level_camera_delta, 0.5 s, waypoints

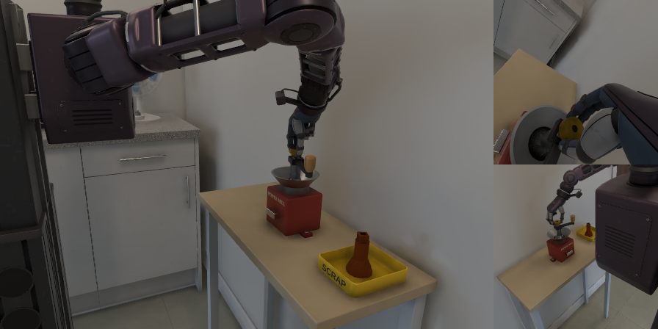R 121 192 793, 1 100 0, -12 0 99, 24, tips 12 20 104, 21 57 106, 5 57 105, -8 36 47, -18 35 42. Base. Camera 386, 0 28 96, 100 -1 0

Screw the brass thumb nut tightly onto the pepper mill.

R500499500500563501485t503523492i497487496m500488495r500500500l500500500 B500500500
